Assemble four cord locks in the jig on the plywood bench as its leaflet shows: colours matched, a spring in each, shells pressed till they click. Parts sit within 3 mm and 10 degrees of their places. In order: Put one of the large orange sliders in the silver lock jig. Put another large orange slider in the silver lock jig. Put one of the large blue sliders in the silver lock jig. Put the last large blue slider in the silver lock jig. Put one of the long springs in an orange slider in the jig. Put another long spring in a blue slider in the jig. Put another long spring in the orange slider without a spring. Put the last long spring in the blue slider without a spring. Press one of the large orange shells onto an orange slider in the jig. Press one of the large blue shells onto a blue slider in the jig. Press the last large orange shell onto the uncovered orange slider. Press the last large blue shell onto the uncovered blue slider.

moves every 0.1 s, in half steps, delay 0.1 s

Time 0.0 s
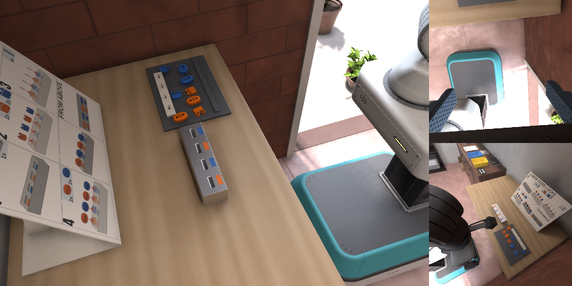C550 R528589448501600500473500596110e610508412

hold
B500500503
B500500511
B500500523
B500500538
R500500498 B500500552
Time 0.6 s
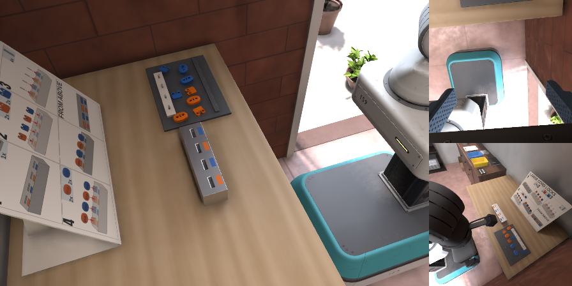C550 R527589445501600500470500595110e610508411

R500500498 B500500565
R500500498 B500501579
B500501592
R500500498 B500500602
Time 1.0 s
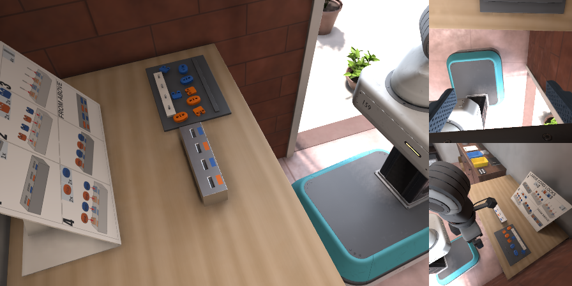C550 R524589433500600500459500591110e611508410

B500501611
R500500498500498500500 B501502616
B501501621
B500501623
